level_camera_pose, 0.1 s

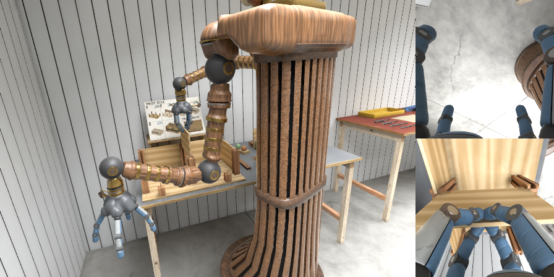R -175 366 1412, 0 100 -2, -50 -2 -86, 8, tips 0 -14 177, 11 -3 176, -2 13 177, -14 3 177. L -370 605 761, 0 100 0, -20 0 98, 195, tips 0 110 179, 110 0 179, 0 -110 179, -110 0 179. Base. Camera 683, -2 30 96, 100 7 0
R456592603500600498450498414008t500500500i500500500m500500500r500500500 L407651440500600500480500598195t500500500i500500500m500500500r500500500 B500500500

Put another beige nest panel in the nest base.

R456593603500600498450498414000t494529477i467523472m521460465r537478467
